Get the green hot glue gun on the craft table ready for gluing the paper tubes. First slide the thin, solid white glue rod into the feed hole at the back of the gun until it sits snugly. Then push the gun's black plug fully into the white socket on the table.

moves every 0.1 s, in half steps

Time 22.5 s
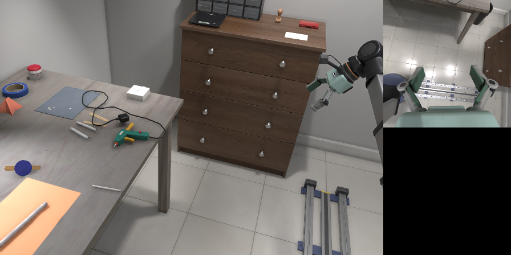C536 R603645496441579517513489599096e635609463

hold
B500497500
B500491500
B500481500
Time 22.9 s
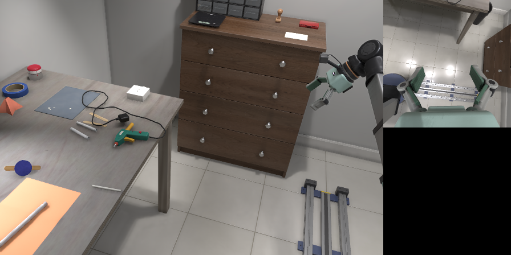C536 R603645498441579517513488599096e635609465

B500471500
B500462500
B500454500
B500446499
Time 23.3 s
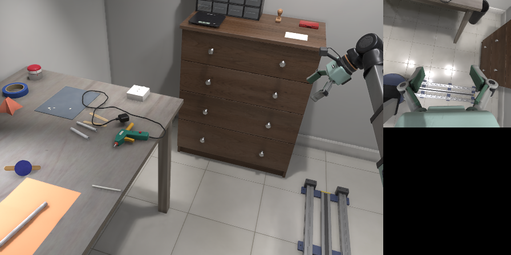C536 R608644514441579517513488598096e639609478

B500440499
B499435500
B499431500
B500428500
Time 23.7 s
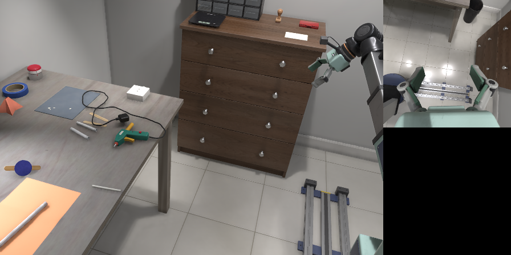C536 R615644536441579517513488598096e647609503

B501426499
B500426499
B499427499
B500430500
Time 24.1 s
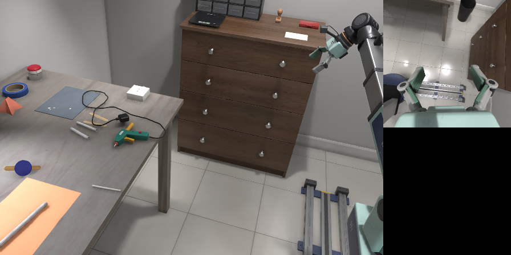C536 R626645569441579517513489598096e657609532

B501434500
B500439500
B499446500
B500453500
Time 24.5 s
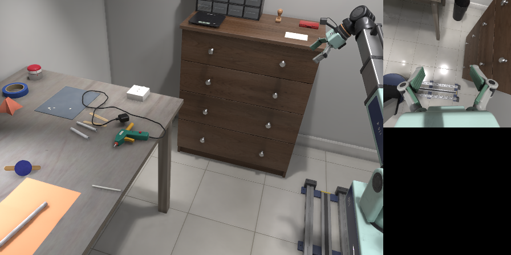C536 R633645592441579517513489598096e664609557

B500461500
B500469499
B500478499
B500488500
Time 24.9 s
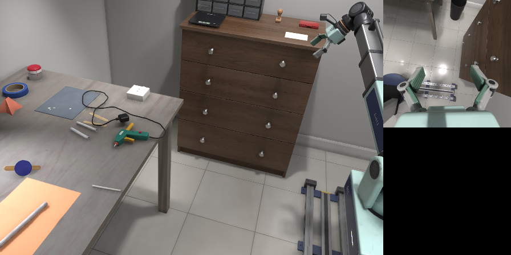C536 R637645604441579517513489598096e669609570

hold
hold
hold
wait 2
R489502490503496499500
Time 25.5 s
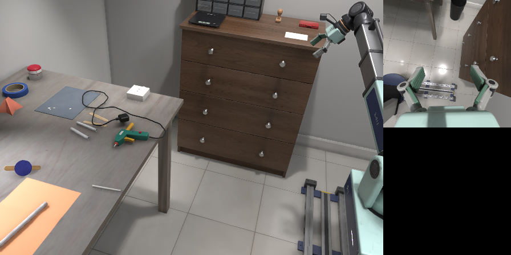C536 R637645604441579517513488598096e669609571

R477506479508494497497
R454510462515486496500
R436514446521480493493
R410520426529474492500
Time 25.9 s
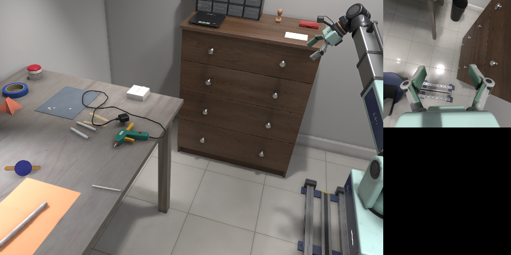C536 R631646599441579519507482598089e664610565

R391524410535468488496
R375528396539464488500
R369528390542460487497
R367528387544460488500
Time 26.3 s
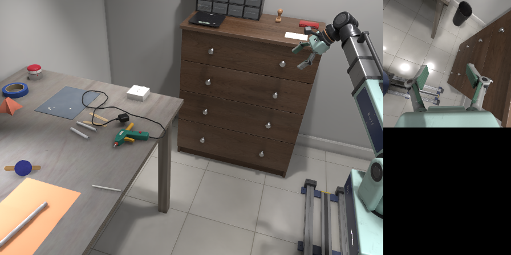C536 R616649587442578523491466594082e648615548

R365528386544458488496
R365528386544456488500
R365530386543454486496
R365530386541450485500
